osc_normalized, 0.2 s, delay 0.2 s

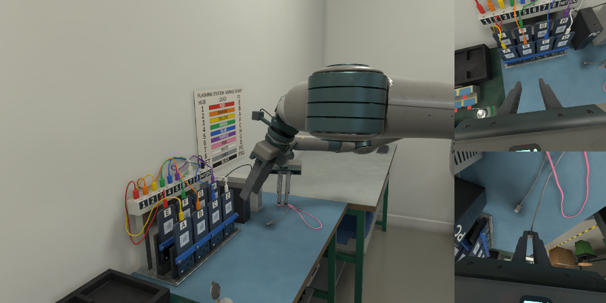R 649 -61 104, -15 61 -78, -97 -25 -1, 14. L 610 293 261, 49 -5 -87, -9 -100 0, 46. Base. Camera 223 1080 566, 49 -85 -21, -87 -49 -5

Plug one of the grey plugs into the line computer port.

[-0.062, 0.045, 0.174, -0.184, -0.167, 0.415, 1.00, 0.001, 0.003, -0.002, 0.000, 0.000, 0.000, 0.28, 0.000, 0.000, 0.000]
